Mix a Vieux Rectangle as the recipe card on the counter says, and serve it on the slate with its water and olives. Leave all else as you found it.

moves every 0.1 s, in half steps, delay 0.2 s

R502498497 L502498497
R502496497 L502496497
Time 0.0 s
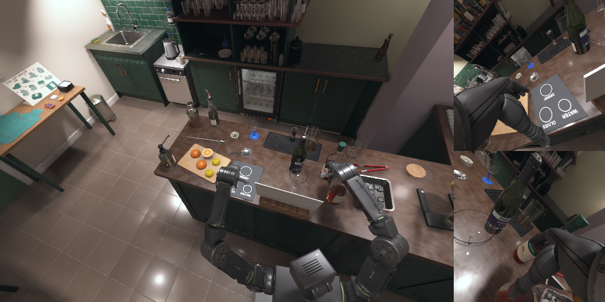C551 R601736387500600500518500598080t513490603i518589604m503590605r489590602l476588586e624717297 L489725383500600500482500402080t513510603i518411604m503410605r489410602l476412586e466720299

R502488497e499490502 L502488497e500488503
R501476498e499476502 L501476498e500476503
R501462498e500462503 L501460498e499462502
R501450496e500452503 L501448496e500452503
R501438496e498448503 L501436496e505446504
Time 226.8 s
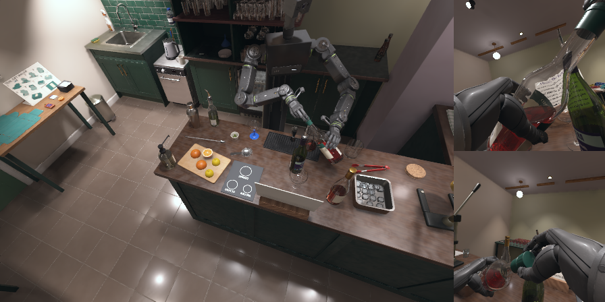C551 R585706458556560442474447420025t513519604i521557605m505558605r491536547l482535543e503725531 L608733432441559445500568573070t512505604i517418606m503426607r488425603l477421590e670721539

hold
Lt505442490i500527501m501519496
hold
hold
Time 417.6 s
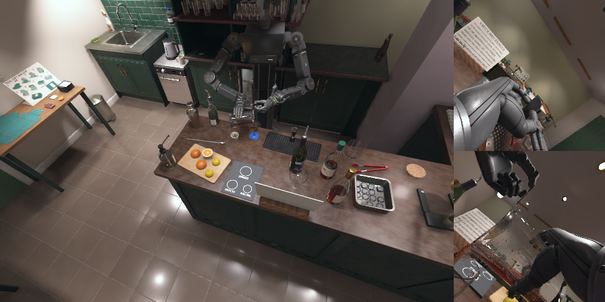C551 R497741502487548413497412452080t513490603i518590603m504590606r490589603l477588585e447725601 L519714502400491499499501600008t515476591i515448591m505463557r492465551l482466546e616738575

R504492505501500506500 L506500505501500506500
R502492504500500507500 L506500505501500506500
R502492504 L508500503501500506500
R504492505498500506500 L509500504500500507500
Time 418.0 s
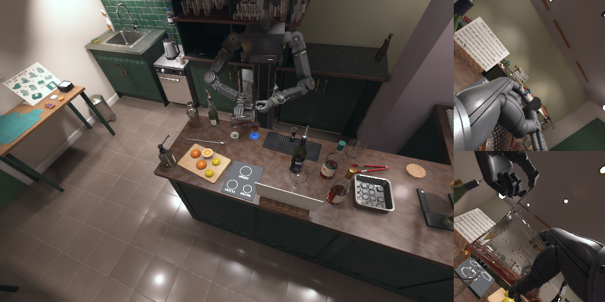C551 R497740502485548413500412452080t513490603i518590603m504590606r490589603l477588585e447725601 L520715502401488499499501600008t515476591i515448591m505463557r492465551l482466546e617738575

R505492504498500506500
R505492504500500507500 L508500506498500506500
R505492504500500507500 L508500503498500506500t500497498
L508500503
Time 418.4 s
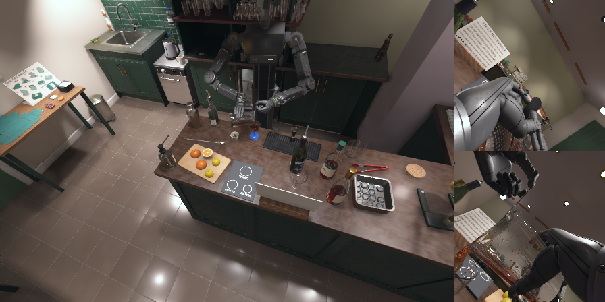C551 R497739502484547413503412452080t513490603i518590603m504590606r490589603l477588585e447725600 L521715502401484499499501600008t515476591i515448591m505463557r492465551l482466546e618738576

R504492505501500506500 L508498503501500506500
R504492505500500507500 L509498504501500506500
R504492505500500507500 L509500504500500507500
R505492504499500509500 L509500504499500509500
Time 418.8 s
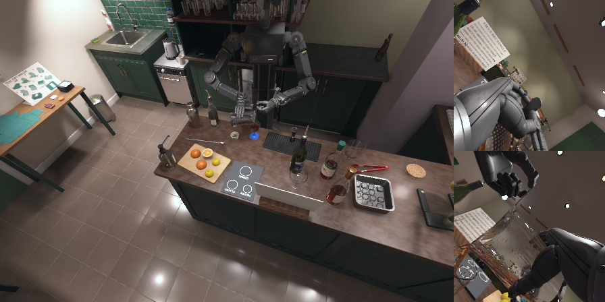C551 R498739502482547413506413452080t513490603i518590603m504590606r490589603l477588585e447724600 L522715502402481499499501600008t515476590i515447591m505463557r492465551l482466546e619738576

R505490504499500509500 L511500505499500509500
R505490504499500509500 L511500505499500509500
R505490504499500509500 L511500505500500507500
R505490504500500507500 L509500504500500507500
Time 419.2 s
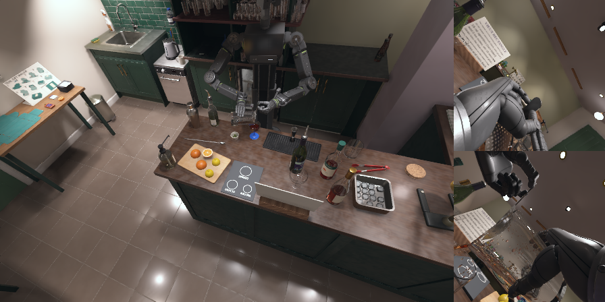C551 R498738502480545413510413452080t513490603i518590603m504590606r490589603l477588585e447724600 L524715502403477499499501600008t515476590i515447591m505463557r492465551l482466546e620738576

R505490504500500507500t498537500r500489502 L509500504500500507500
R505492504500500507500 L508500503500500507500
R502492504
R502494504499500504500 L505498504499500504500
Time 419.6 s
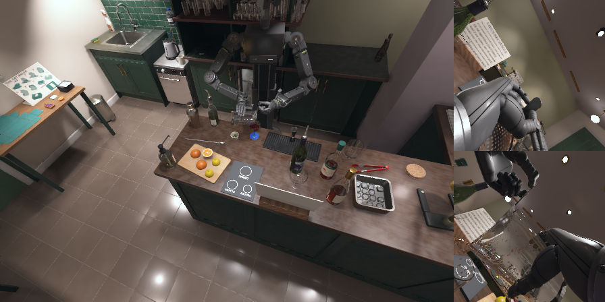C551 R499737502478545413513413452080t514490603i518590603m504590606r490589603l477588585e448724599 L525716502404473499499501600008t515476590i515447591m505463557r492465551l482466546e621737576

hold
R502494504 L504498505500500503500
R502494504500500503500
L502498504
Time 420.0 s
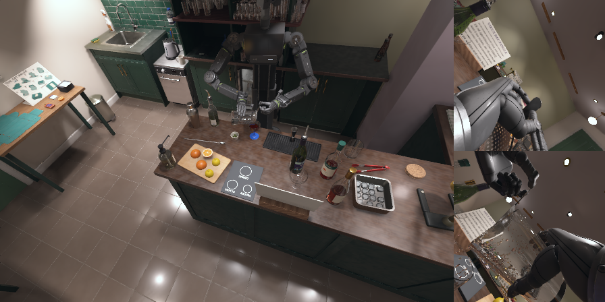C551 R499737502477544413515414452080t514490603i518590603m504590606r490588603l477588585e447724599 L526716502404470499499501600008t515476590i515447591m505463557r492465551l482466546e621737576

L502498504
hold
hold
hold
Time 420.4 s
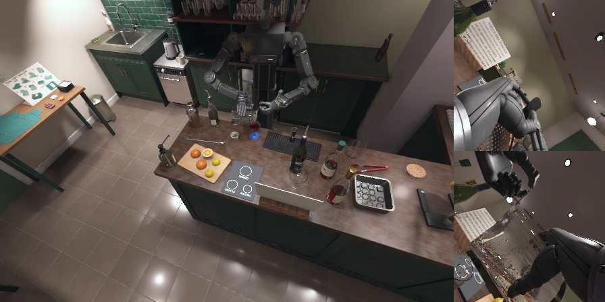C551 R499737502477544413516414452080t514490603i518590603m504590606r490588603l477588585e447723599 L526716502405470499499501600008t515476590i515447591m505463557r492465551l482466546e621737577

hold
hold
R500496503
Lt500498499i501504498
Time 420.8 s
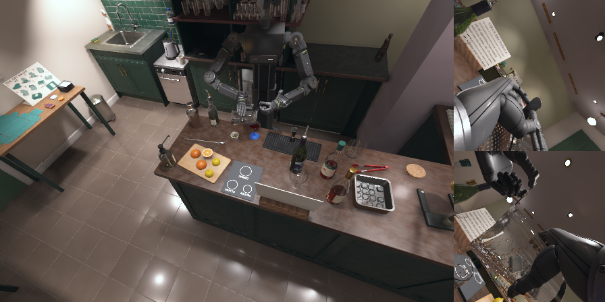C551 R499737502477544413516414452080t514490603i518590603m504590606r490588603l477588585e447723599 L526716502405470499499501600008t515476590i515447591m505463557r492465551l482466546e621737577

hold
Rt496537500
hold
hold
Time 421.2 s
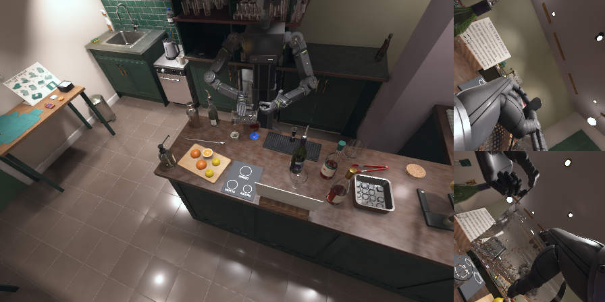C551 R499737502477544413516414452080t514490603i518590603m504590606r490588603l477588585e447723599 L526716502405470499499501600008t515476590i515447591m505463557r492465551l482466546e621737577

hold
hold
hold
hold
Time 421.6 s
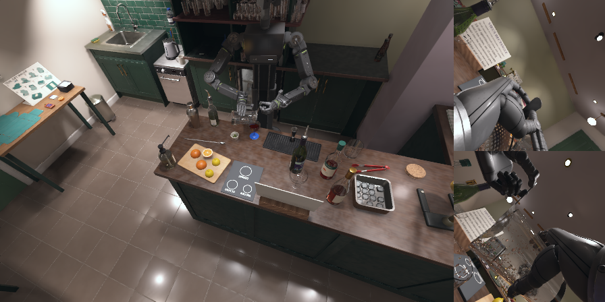C551 R499737502477544413516414452080t514490603i518590603m504590606r490588603l477588585e447723599 L526716502405470499499501600008t515476590i515447591m505463557r492465551l482466546e621737577

hold
hold
hold
hold
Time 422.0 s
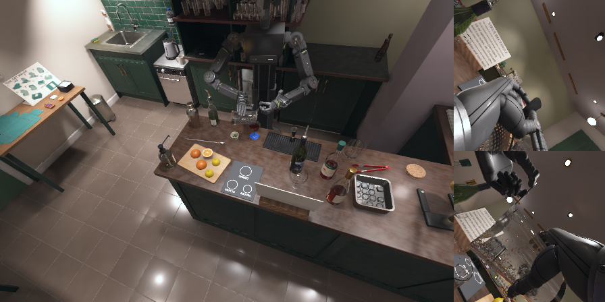C551 R499737502477544413516414452080t514490603i518590603m504590606r490588603l477588585e447723599 L526716502405470499499501600008t515476590i515447591m505463557r492465551l482466546e621737577

hold
hold
R499496504 L500498503
R496500505499500494500e500496497 L493496503499500494500
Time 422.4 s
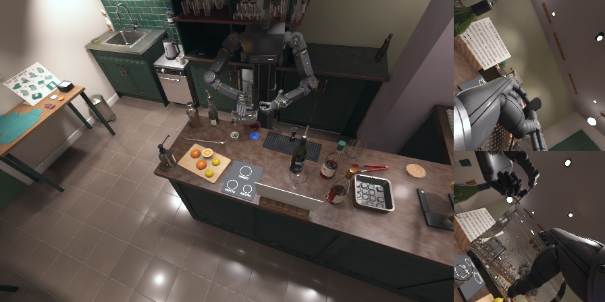C551 R499737502477544413516414452080t514490603i518590603m504590606r490588603l477588585e447723599 L526716502405470499499501600008t515476590i515447591m505463557r492465551l482466546e621737577

R494506505499500484500 L483492503499500487500
R489512505499500474500 L469488502500500476500
R488516503500500466500 L458486504500500466500
R485514504501500461500 L453482503499500460500
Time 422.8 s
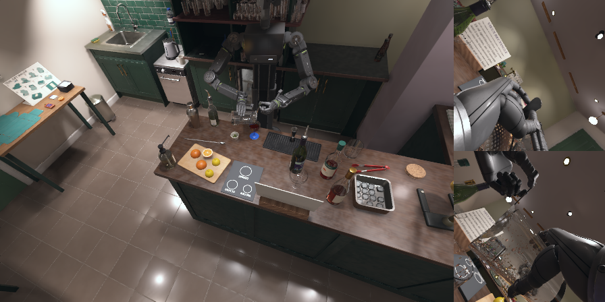C551 R498737502479545413512413452080t514490603i518590603m504590606r490588603l477588585e447724600 L525716502403474499499501600008t515476590i515447591m505463557r492465551l482466546e620738576

R485512504501500458500 L453478503501500458500e460492473
R488510503501500458500 L460474503501500461500e468484469
R490508503501500458500 L472472502501498461500e477476464
R492508504502500460500t495537500 L483468503500498466500
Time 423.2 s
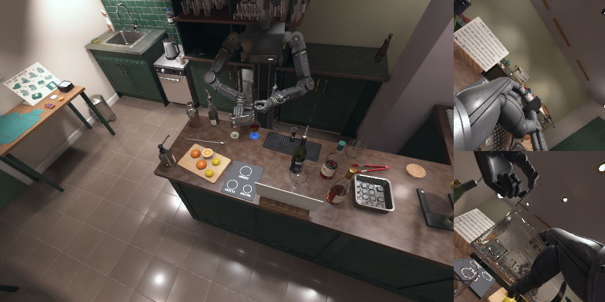C551 R496741502490549413492413452080t514490603i518590603m503590606r490588603l477588585e447726602 L517714502400496499499501600008t515476590i515447591m505463557r492465551l482466546e613737573

R495506504501500461500e503506507 L493464503501498468500
R496506505501500461500 L499458504501500468500
R498504503499500460500 L499456504501500471500
R499504504501500461500 L504452505499500477500
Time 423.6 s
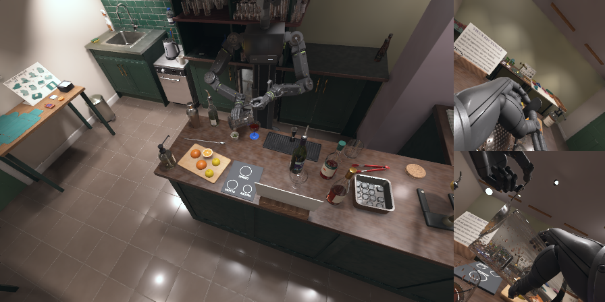C551 R495743502502550414471418451080t513490603i518590603m503590606r490589603l477588585e448727604 L513709502401516498498501600008t515476590i515447591m505463557r492465551l482466546e612732567

R500504503500500463500 L508450503501500486500
R502502504501500468500 L512452504
R502498504499500477500 L512460504
R504498505499500487500 L509472504
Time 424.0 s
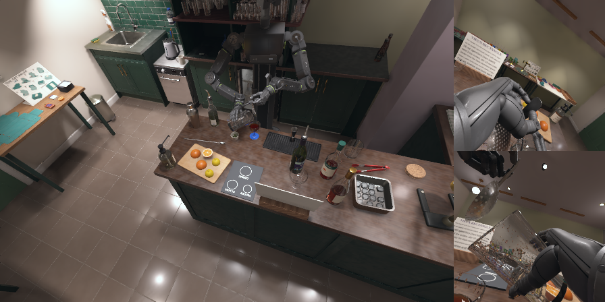C551 R495744502513549414453426451080t512490603i518590603m503590606r490589603l477588585e449730606 L514702502404528498498501600008t515476590i515447591m505463557r492465551l482466546e612726562

hold
hold
R500496503500500500500
L502498504
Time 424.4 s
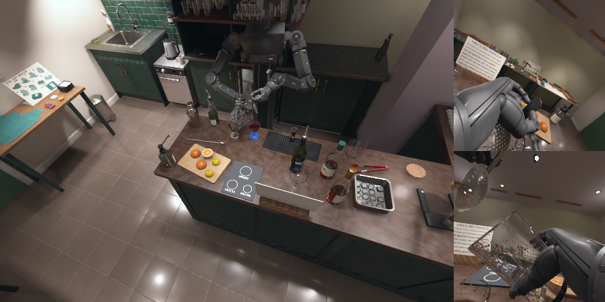C551 R495745502517548414448430451080t512490603i518590603m503590606r490589603l477588585e449730606 L515698502404529499499500600008t515476590i515447591m505463557r492465551l482466546e612725561

Rt499537500
hold
hold
hold
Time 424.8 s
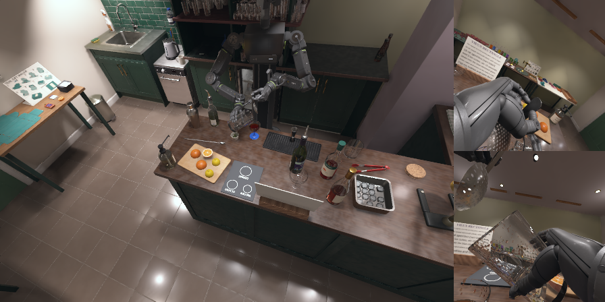C551 R495745502517548414447431451080t512491603i518590603m503590606r490589603l477588585e449730606 L515698502404529499499500600008t515476590i515447591m505463557r492465551l482466546e612725561

hold
hold
hold
hold
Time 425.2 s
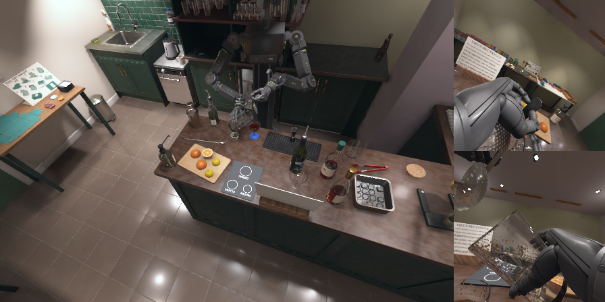C551 R495745502517548414447430451080t512491603i518590603m503590606r490589603l477588585e449730606 L515698502404529499499500600008t515476590i515447591m505463557r492465551l482466546e612725561

hold
hold
Rt500537500i499473504
hold
